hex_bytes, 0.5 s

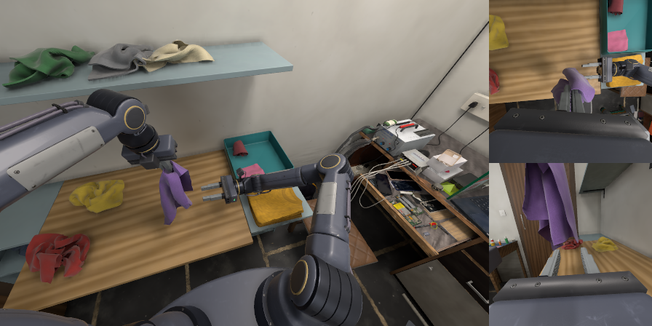R -158 606 397, -95 -9 -29, -29 0 96, 40. L -227 390 345, 1 97 26, 99 -4 13, 2. Base. Camera 1570, 0 73 68, 100 0 0

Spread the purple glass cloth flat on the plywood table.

8F38E49408F380181FAA1800800800800800800FFF800800800
